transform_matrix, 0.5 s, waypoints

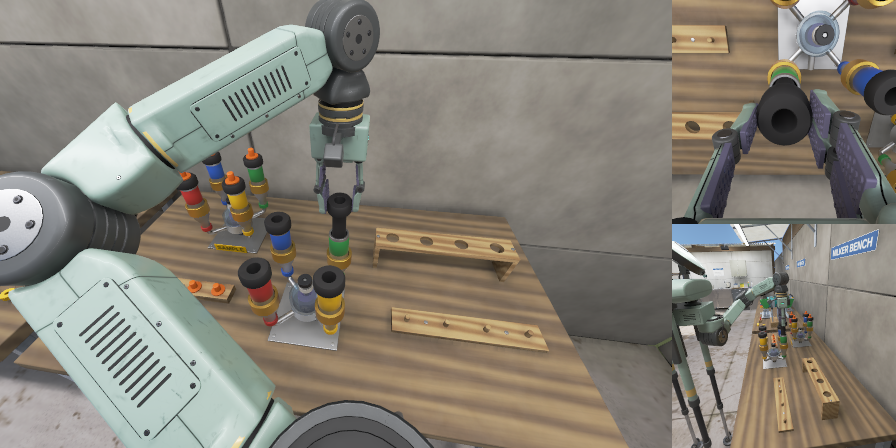R 617 57 309, 1 0 -100, 0 100 0, 45. Base. Head 8 42. Camera 239 12 592, 74 10 -67, 14 -99 0
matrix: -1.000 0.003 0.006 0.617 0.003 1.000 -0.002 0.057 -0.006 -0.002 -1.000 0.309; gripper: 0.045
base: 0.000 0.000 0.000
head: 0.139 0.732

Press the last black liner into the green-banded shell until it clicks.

matrix: -1.000 0.003 0.007 0.617 0.003 1.000 -0.003 0.057 -0.007 -0.003 -1.000 0.251; gripper: 0.043
